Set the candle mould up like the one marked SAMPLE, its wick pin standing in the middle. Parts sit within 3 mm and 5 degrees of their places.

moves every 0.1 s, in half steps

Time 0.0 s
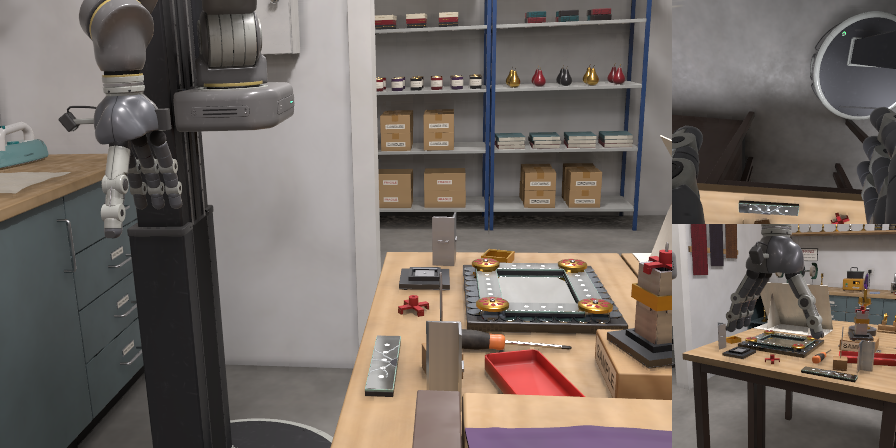C514 R422562524500600500512500599152t500408676i530590678m500590678r470590678e456420582

hold
Ri500503499r500503499
Ri500513494r500513494
Ri500520490r500520490
Ri500527483r500527483
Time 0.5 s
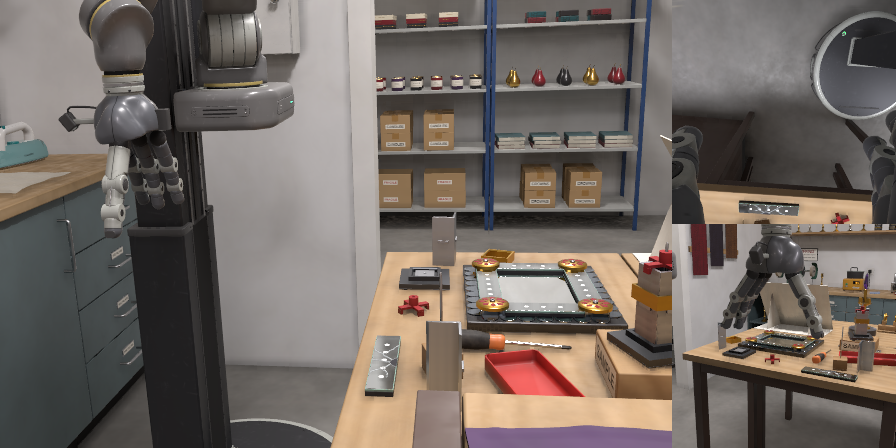C514 R422562524500600500512500599152t500408676i530606671m500590678r470606671e456420582

Ri500521485r500521485
Ri500513490r500513490
Ri500507494r500507494
hold
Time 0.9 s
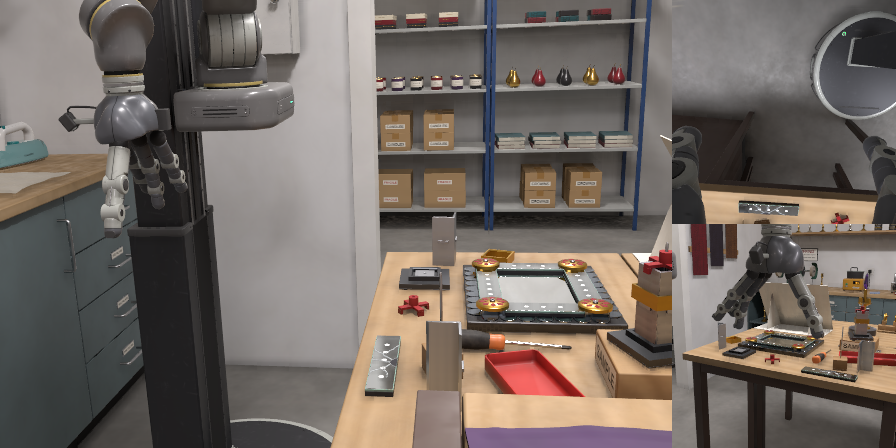C514 R422562524500600500512500599152t500407676i530624658m500590678r470624658e456420582

Rt500501500m500499500
R513502496500496500500t500509500m500491500
R530506487501490501500t500512500m500488500
R549510481501482501500t500511499m500489499
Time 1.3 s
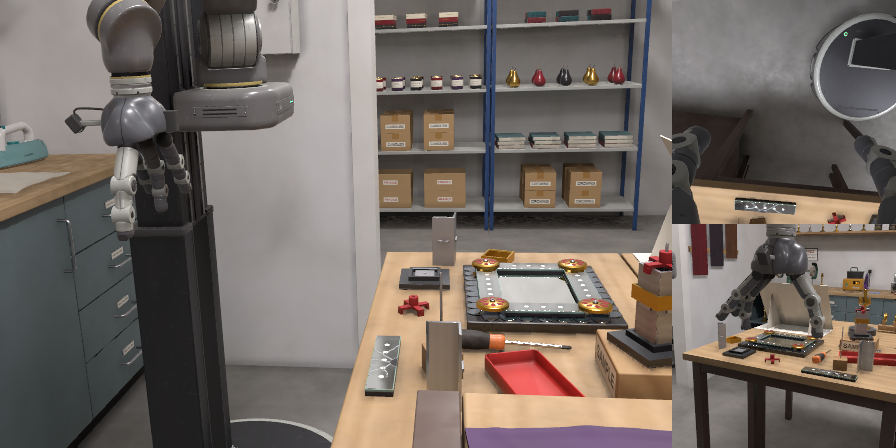C514 R426563523500600501507499600139t500417677i530625657m500579679r470625657e457421581

R565514474501476501500t500509499m500490499
R579516468501470501500t500507500m500489500
R592520464501466504500t500507500m500488500
R597520461501464504500t500507500m500488500e542524485
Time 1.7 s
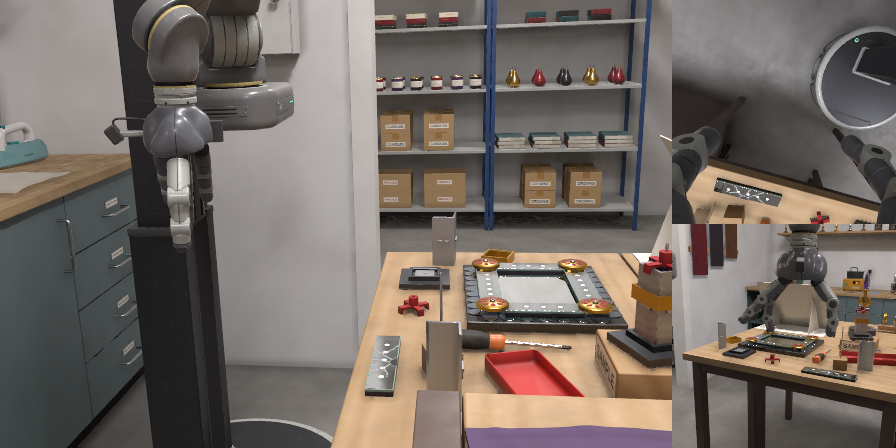C514 R444567515497600502482498598116t500426676i530625657m500565678r470625657e466424579

R600520461501464504500t500507500m500488500e538526484
R597520461500464503500t500508500m500488500
R599520460500464503500t500508499m500488500
R601520460500464503500t500509499m500488500
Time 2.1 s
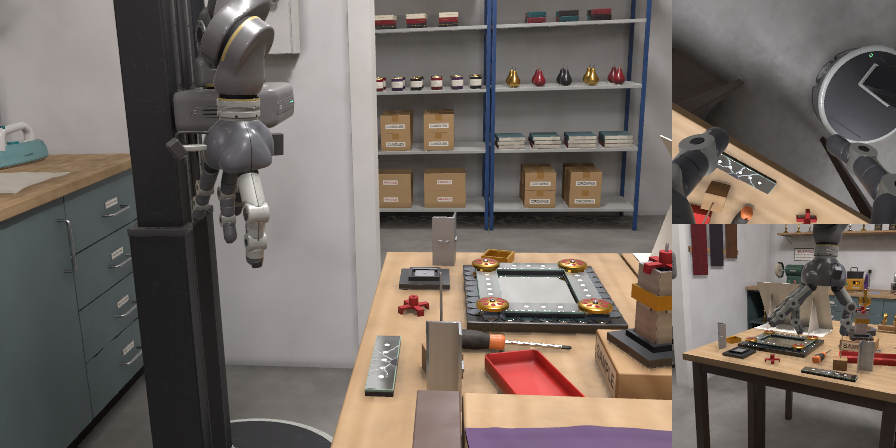C514 R466571506494600502456496590092t500435676i530625657m500551678r470625657e475431575

R600520461500464503500t500509500m500488500
R597522461500462503500t500510500m500488500
R597522461500464503500t500510500m500488500
R600520461497464503500t500510500m500488500e537542486
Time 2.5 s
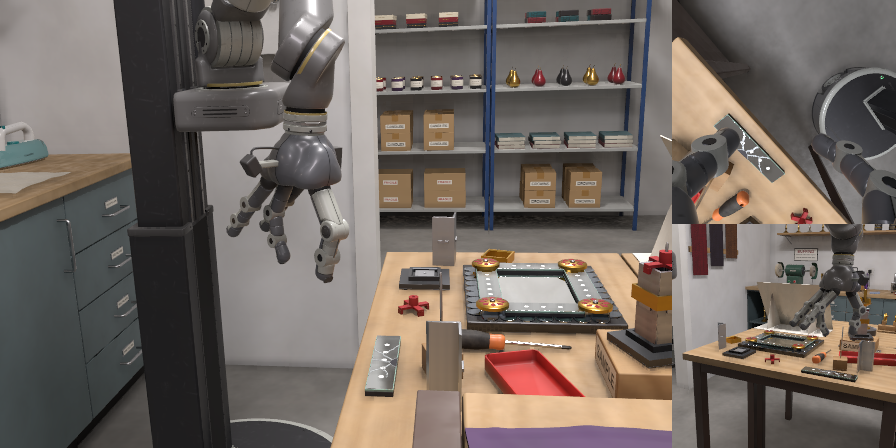C514 R485575498491600501436493576070t500444676i530625657m500538678r470625657e486441571

R600520461497464503500t500511500m500488500
R596520462497464503500t500512500m500488500
R597522461497464503500t500512500m500488500
R597520461497464503500t500512500m500495500
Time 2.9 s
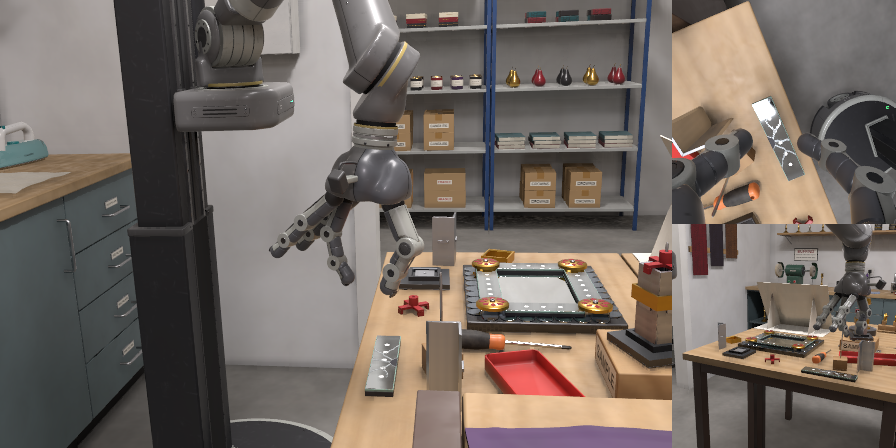C514 R507580489488599497417492555043t500457676i530625657m500523678r470625657e494452568

R597520461499464501500t500512500m500495500
R593520462499466501500t500512500m500496500
R583518467496468501500t500512500
R572514473496472501500t500512500
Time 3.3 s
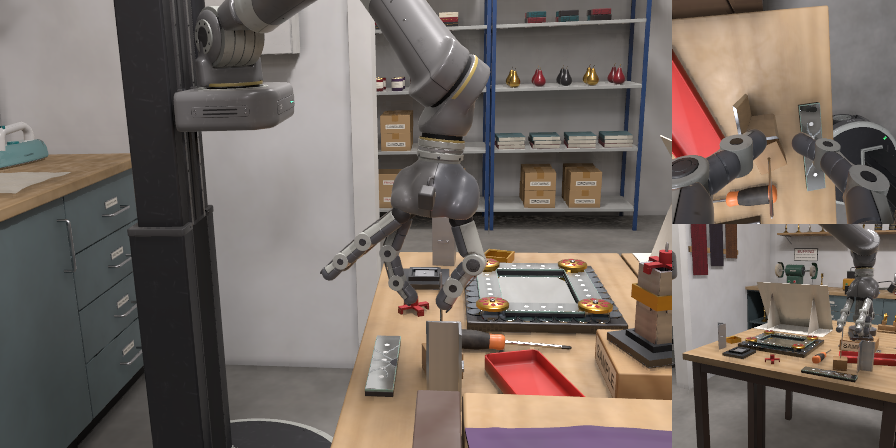C514 R529585481487599493405490529022t500472676i530625657m500518678r470625657e501468565

R562512477497478500500t500501499i500499501m500496499r500499501
R547510481497484500500t500500499i500496504r500496504
R534508486497488500500t500501500i500500501m500499500r500500501
R521504490499492499500t500504500i500498502m500499500r500498502
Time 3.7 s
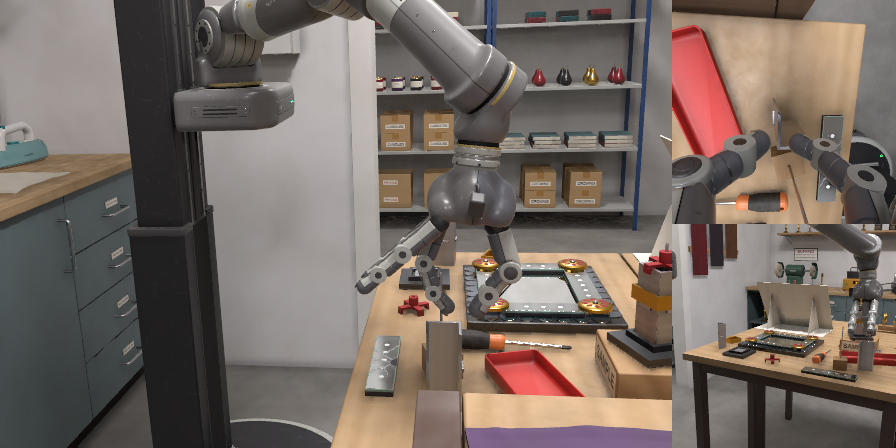C514 R539587477487599490402489518017t500475675i530623658m500515678r470623658e504479564

hold
Ri500498502r500498502
Rt500499500i500502498m500502500r500502498
Rt500501500i500501499m500500499r500501499
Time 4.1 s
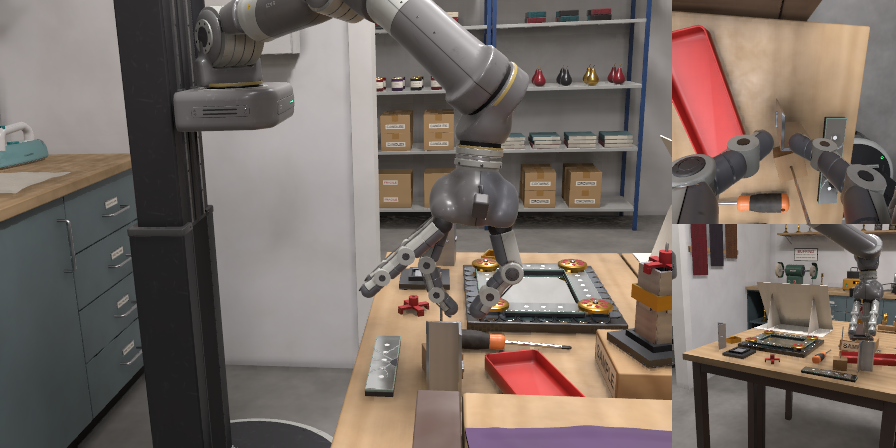C514 R539587476488599490402490517014t500477675i530622659m500515678r470622659e504480564

R499508501
R496522501t500501500i500501499m500502500r500501499
R496532501t500499500i500502498m500505501r500502498
R499536501t500500501m500502501
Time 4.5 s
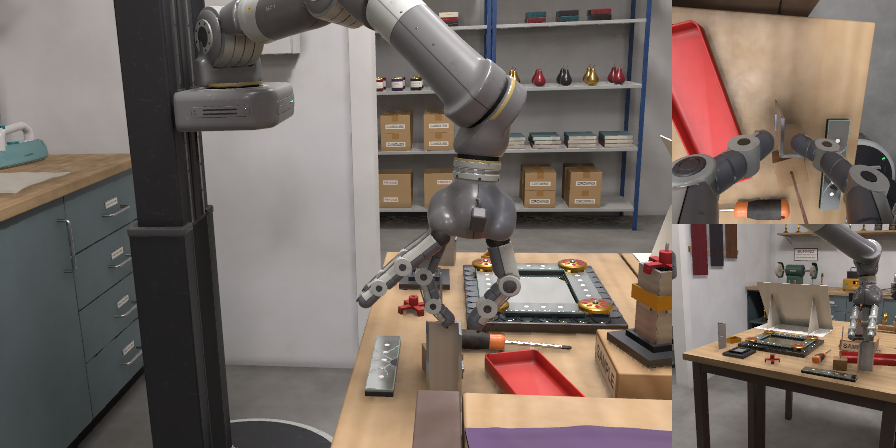C514 R538592477488599490402490517016t500478675i530624658m500517677r470624658e504483563

R500530500t500504501m500497501
R500522500t500504500
R500512500t500506500m500495500
R500504500t500506500m500495500
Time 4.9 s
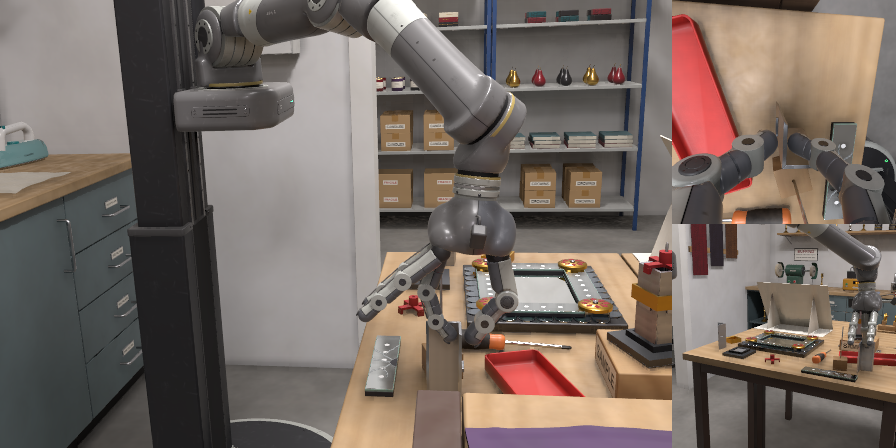C514 R538596477488599490402490517007t500483676i530625657m500513678r470625657e504486563

Rt500505500m500495500
Rt500505500m500495500
Rt500505500m500499500
Rt500505498i500498501m500492497r500498501
Rt500511495i500493506m500481491r500493506
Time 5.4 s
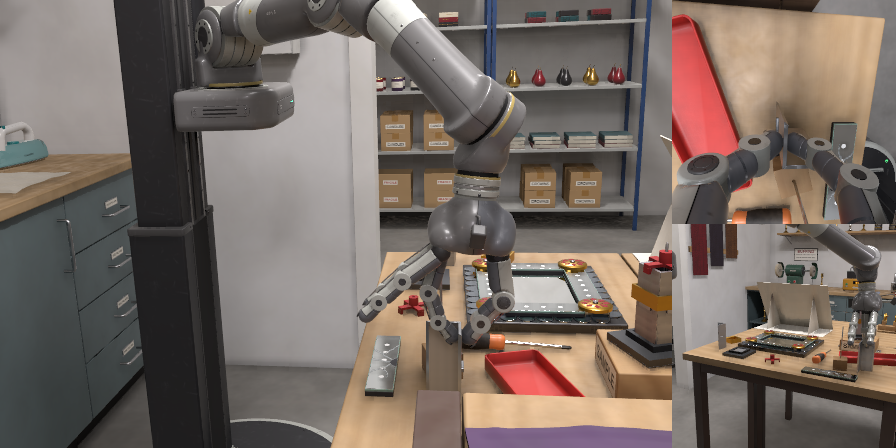C514 R538596477488599490402490517000t500487676i530623658m500510679r470623658e504486563

Rt500517491i500493506m500471484r500493506
Rt500517491i500492506m500472484r500492506
R499486501500496500500t500518491i500492506m500471484r500492506e494484497
R499466501500494500500i500492506r500492506
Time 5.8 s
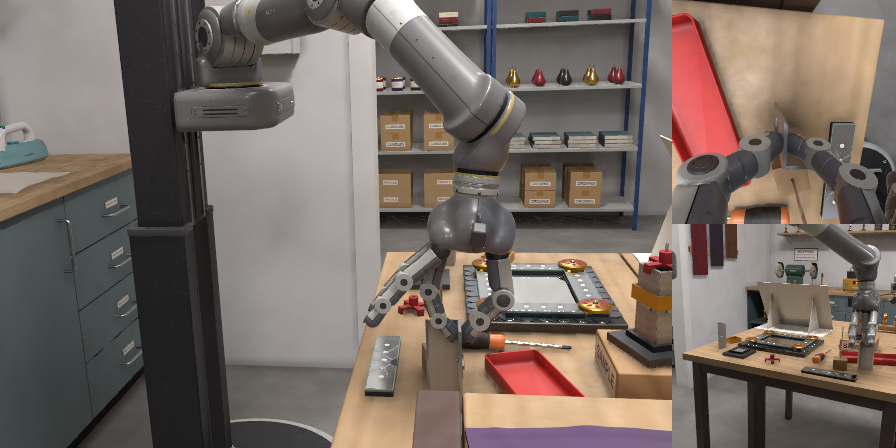C514 R538594477488599490402490515000t500488675i530613666m500509678r470613666e504485563

R493446510500488500500i500492505r500492505
R486436526500480500500i500492505r500492505
R478434545500476500500i500492505r500492505
R469440562500472500500i500492505r500492505
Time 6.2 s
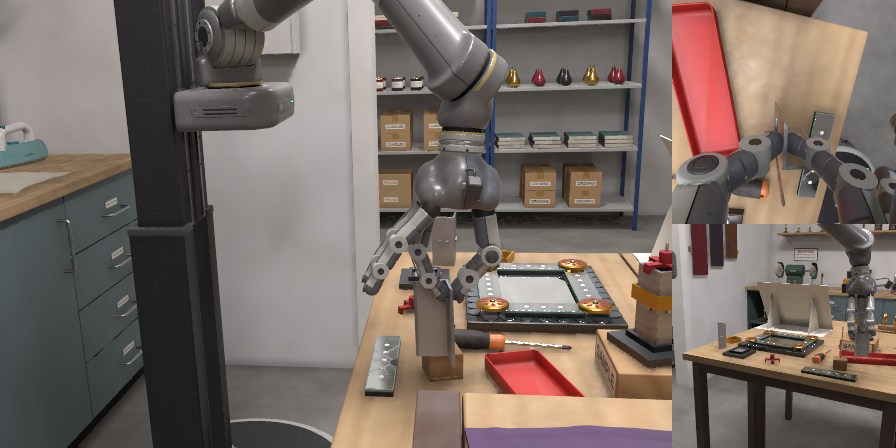C514 R535581484490599487400490500000t500488675i530604672m500509678r470604672e502466567

R467450577501470501500i500492504r500492504
R467460591501468501500
R470470599501468501500i500496502r500496502e469406548
R474480603501468501500i500497501r500497501e471420547
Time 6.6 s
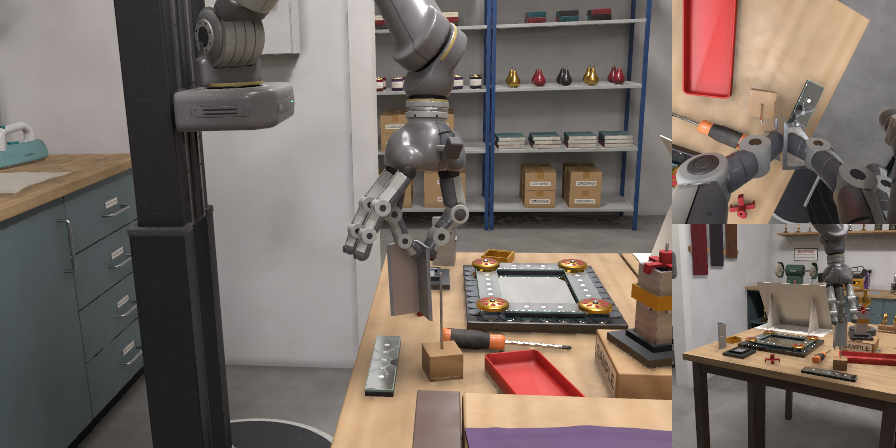C514 R528573504494599485404490475000t500488675i530597676m500509678r470597676e497442578

R480488603501468501500e476434547
R488496606503468503500e482446547
R492500608503468503500e486456545
R500506609501468501500e490462544
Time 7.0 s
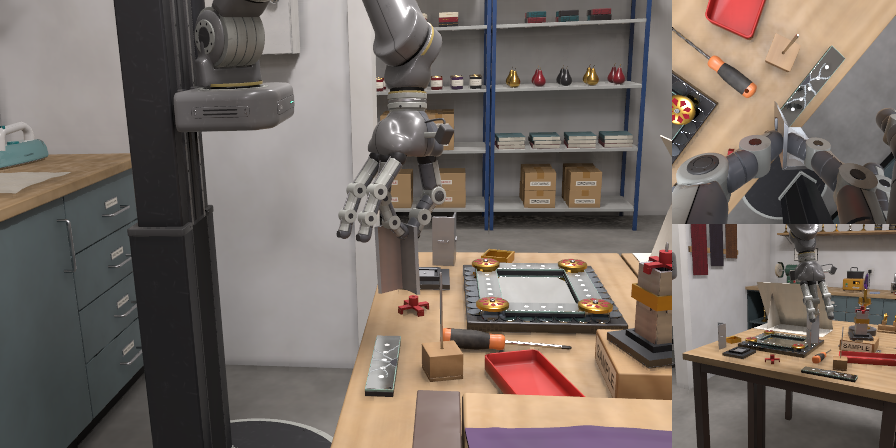C514 R526572524497599484412490454000t500488675i530594676m500509678r470594676e492429589

R505508606501468501500
R511512606501468501500
R515516605501468501500
R518518605503468500500
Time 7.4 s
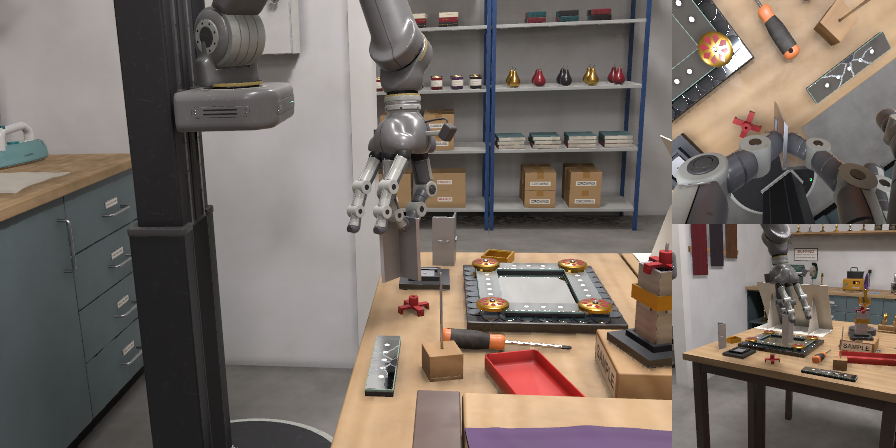C514 R528575548500599483426489434000t500488675i530595676m500509678r470595676e493423599

R522518603503468500500
R523520602501468501500
R526522602501468501500
R528522600501468499500
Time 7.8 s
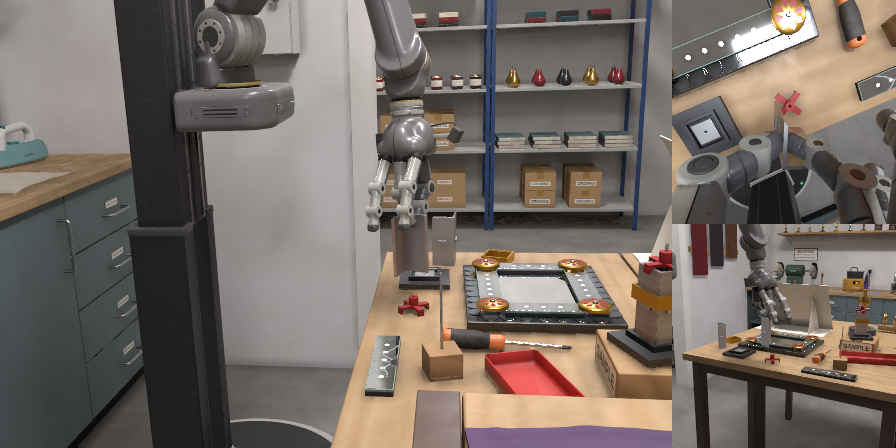C514 R534580573505599485447490416000t500488675i530595676m500509678r470595676e498422608

R529522599501468499500
R528522597500468500500
R525522595500470500500
R521518585500472500500
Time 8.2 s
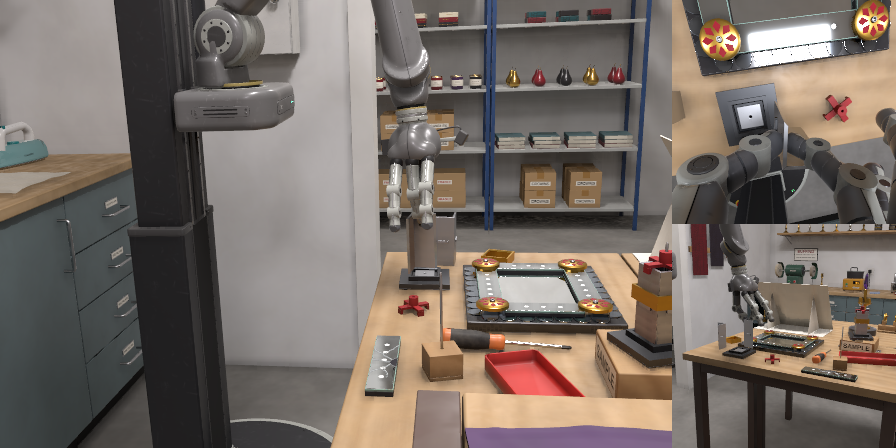C514 R540585592508599486466490407000t500488675i530595676m500509678r470595676e506423620

R513514572501476501500
R509512559503482500500
R506508545501486499500
R503504534500488500500
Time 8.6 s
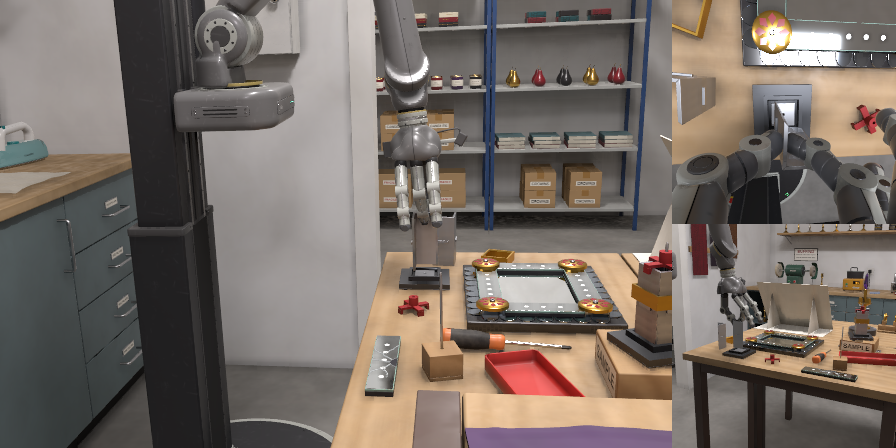C514 R542588606510599488482490402000t500488675i530595676m500509678r470595676e509425628

R500502523
R500502508500498500500
R500500500
hold
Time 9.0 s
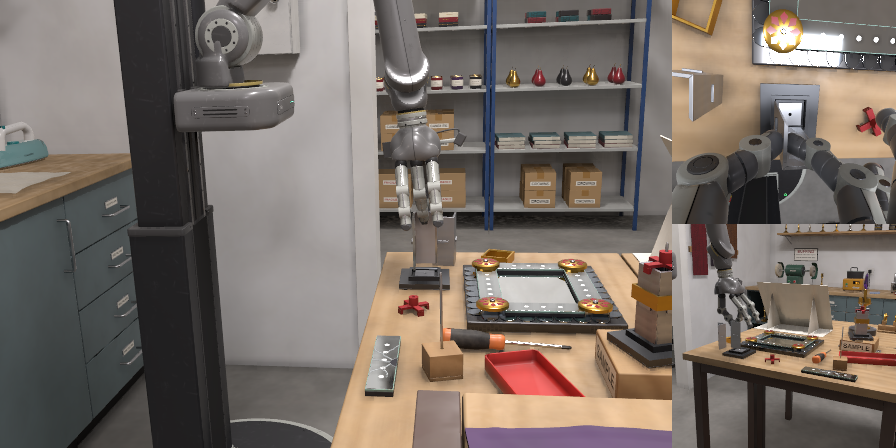C514 R542588608510599488484490402000t500488675i530595676m500509678r470595676e510425630

hold
R499508501497500503500
R499518501494500503500
R501518501
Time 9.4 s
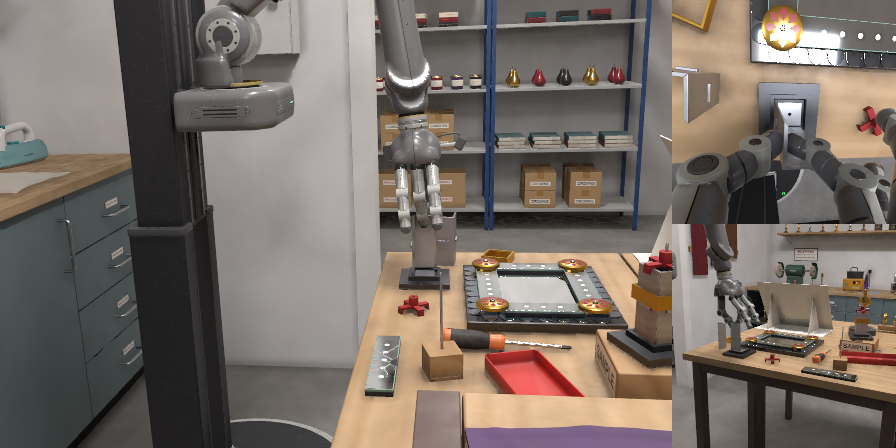C514 R542591609509599486484487402000t500488675i530595676m500509678r470595676e512427633

R500514500499498501500
R500514497
R501518499
hold
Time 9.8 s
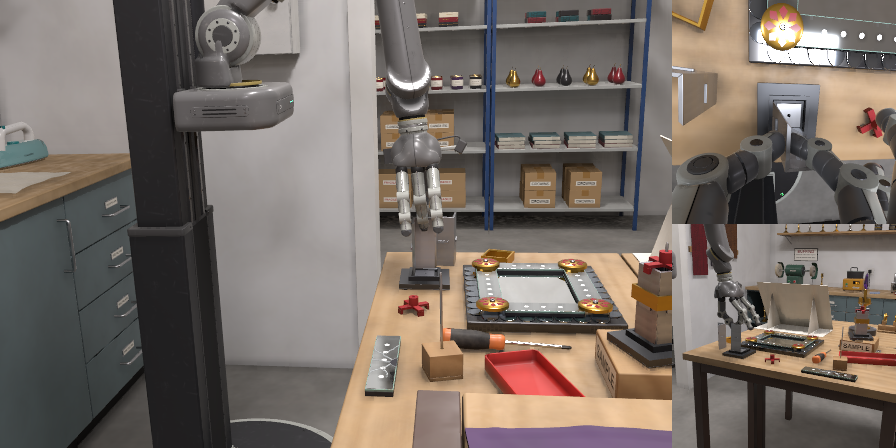C514 R542592608509599486485487402000t500490674i530595676m500510678r470595676e514428633

hold
R500508500
hold
hold
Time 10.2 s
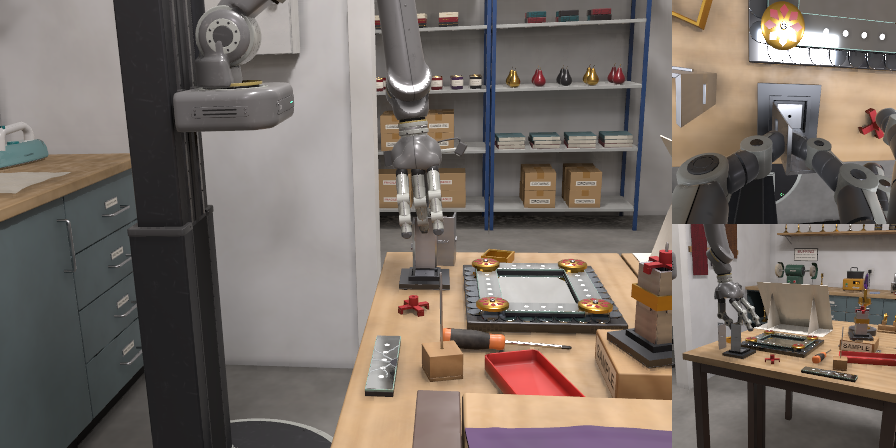C514 R542593608508599486485487402000t500490674i530595676m500510678r470595676e515429634

R500498500
R500494500
R500490500
R500486500
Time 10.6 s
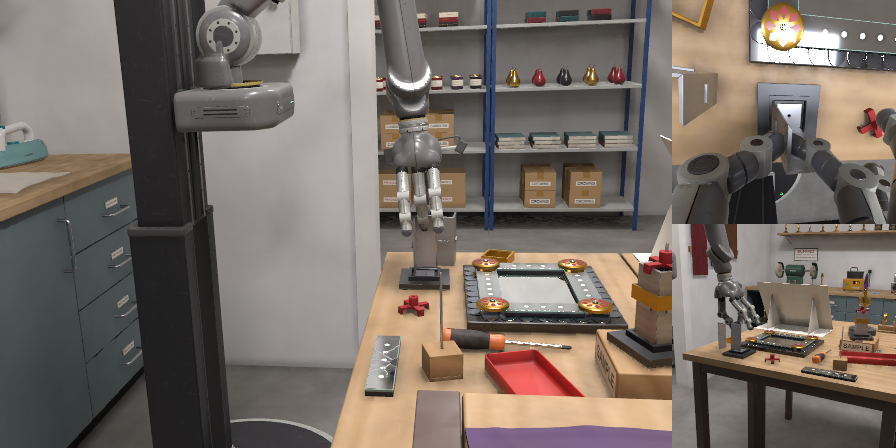C514 R542591608508599486485487402000t500490674i530595676m500509678r470595676e514428633

hold
hold
hold
R500502503496502501500
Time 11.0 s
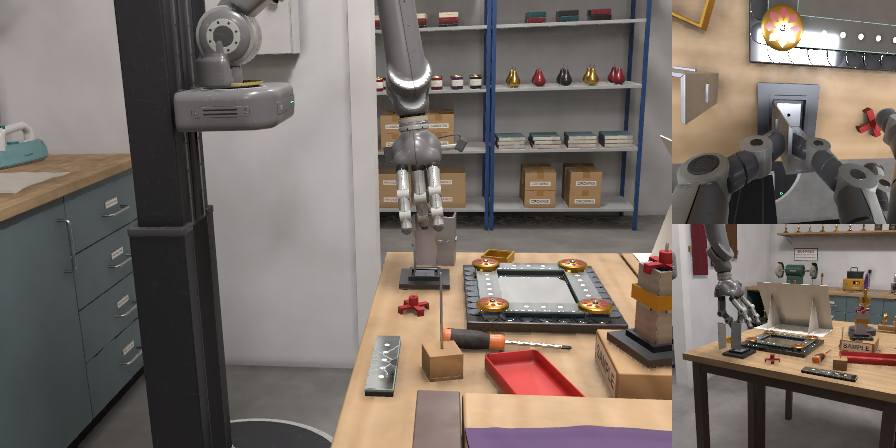C514 R542591608508599485484487402000t500490674i530595676m500509678r470595676e513428633

R499504504492502503500
R500504506492500503500
R500504503494500503500
R500502500496500501500
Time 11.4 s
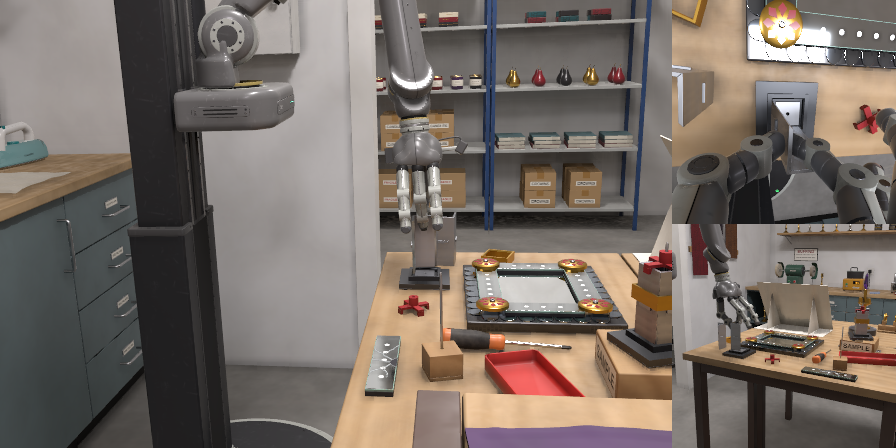C514 R542592609506598481484482403000t500490674i530595676m500509678r470595676e515429641

hold
hold
hold
R499500499499500501500
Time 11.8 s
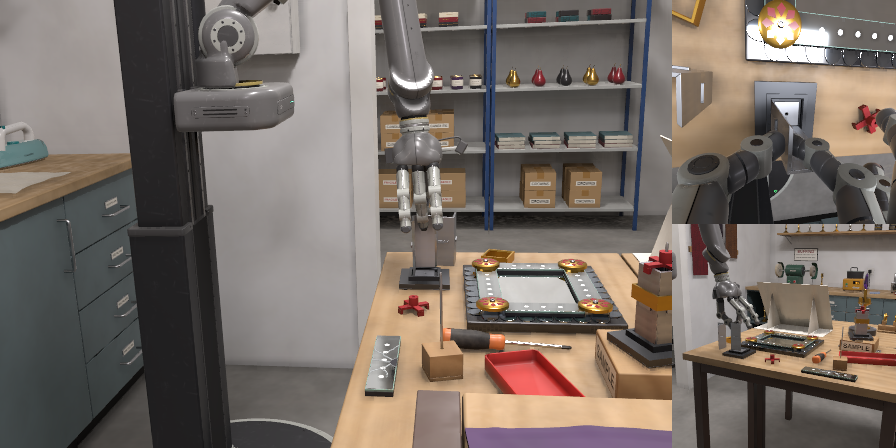C514 R542592609506598480484481403000t500490674i530595676m500508678r470595676e516430643

R499502501497500503500
R499506501
R499508501t500516492m500473485
R499510499
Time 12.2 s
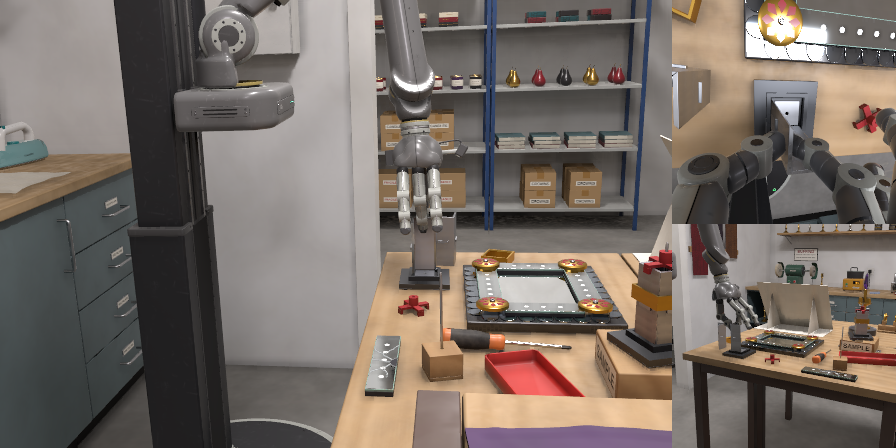C514 R542593609505598479485480403000t500491674i530595676m500508678r470595676e517431644

R500510500
R500508500
R501508499
hold
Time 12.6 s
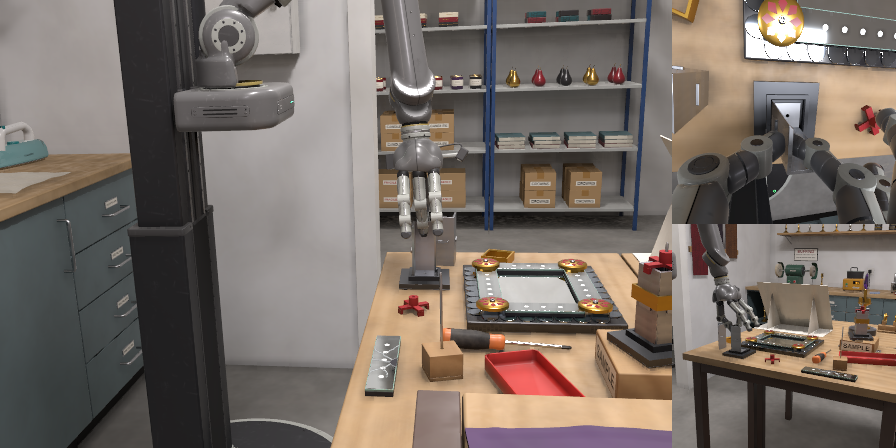C514 R542595609505598479485479403000t500490674i530595676m500508678r470595676e519433645

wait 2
R499502499t500508496m500485493
R499500499t500499500m500499500
Rt500499500m500501500
R500500500t500498500m500501500
Rt500497500m500502499
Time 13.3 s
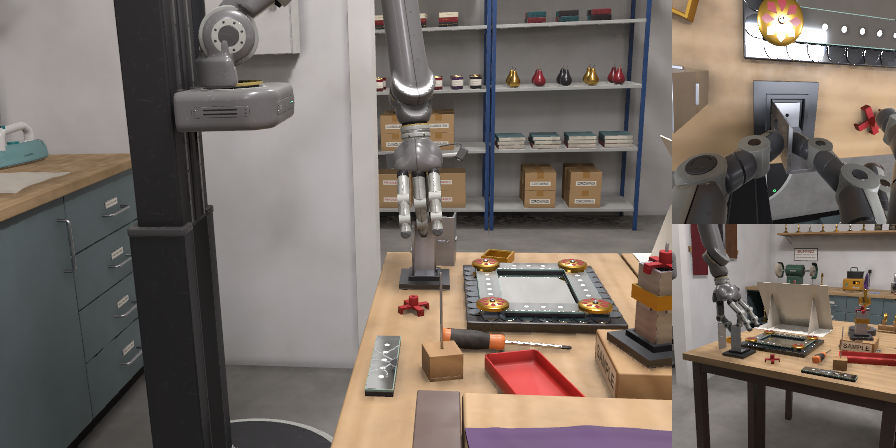C514 R542595609505598479485480403001t500488675i530595676m500512679r470595676e518433645

R500500500t500494500i500509496m500505499r500509496
Rt500492501i500519490m500506499r500519490
Rt500495501i500520488m500504500r500520488
R500496500t500498501i500516489m500501500r500516489
